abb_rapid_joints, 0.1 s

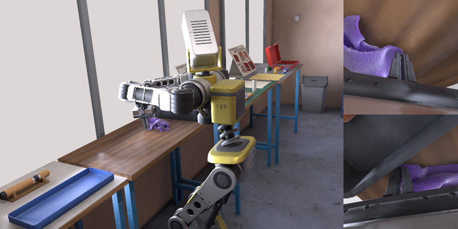R joints 81 44 -87 76 -95 93 -34, 504 -294 16, -12 -7 -99, -91 40 8, 6. L joints 93 -7 -109 64 -73 62 -4, 462 -130 17, -1 -23 -97, 94 33 -8, 4. Torso joints 330. Base. Camera -530 1356 614, 46 -84 -29, -88 -47 -7
T_ROB_R: MoveAbsJ [80.9,44.1,-87.1,76.2,-95.4,92.9,-34.5], vmax, fine, tool0;
T_ROB_R: g_MoveTo 6.2;
T_ROB_L: MoveAbsJ [93.2,-6.7,-108.8,64.0,-72.6,62.4,-3.8], vmax, fine, tool0;
T_ROB_L: g_MoveTo 4.3;
Set_torso [330.2];
Set_base [0.0,0.0,0.0];

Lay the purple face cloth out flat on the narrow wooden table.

T_ROB_R: MoveAbsJ [82.5,45.4,-86.4,79.3,-94.0,95.3,-33.5], vmax, fine, tool0;
T_ROB_R: g_MoveTo 6.6;
T_ROB_L: MoveAbsJ [95.4,-5.0,-107.5,67.0,-71.5,64.5,-3.7], vmax, fine, tool0;
T_ROB_L: g_MoveTo 0.0;
